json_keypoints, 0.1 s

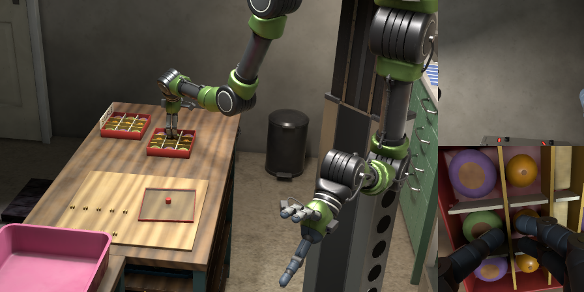R 102 -732 44, 6 7 -100, 66 75 9, 12, tips 0 -15 146, 12 14 147, -12 14 147. L 531 383 363, 94 34 0, 0 0 -100, 126, tips 0 75 145, 12 -74 147, -12 -74 147. Base. Camera 1175 1027 1023, -53 -72 -45, -81 58 3
{"right": {"points": [95.0, -740.7, 163.6, 91.1, -744.5, 42.7, 112.2, -720.4, 45.5], "thumb": [0.0, -15.2, 145.7], "index": [11.5, 13.8, 146.8], "middle": [-11.5, 14.2, 147.1]}, "left": {"points": [418.0, 341.6, 362.6, 531.1, 382.7, 290.2, 530.3, 382.7, 436.3], "thumb": [0.0, 75.2, 145.4], "index": [11.5, -74.0, 146.6], "middle": [-11.5, -74.0, 146.6]}, "base": [0.0, 0.0, 0.000]}

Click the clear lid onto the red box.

{"right": {"points": [95.5, -739.4, 174.6, 88.8, -746.4, 53.3, 115.6, -715.8, 56.9], "thumb": [0.0, -22.2, 145.7], "index": [11.5, 20.9, 146.8], "middle": [-11.5, 21.2, 147.1]}, "left": {"index": [11.5, -74.1, 146.5], "middle": [-11.5, -74.1, 146.5]}, "base": [-0.2, 0.1, 0.000]}
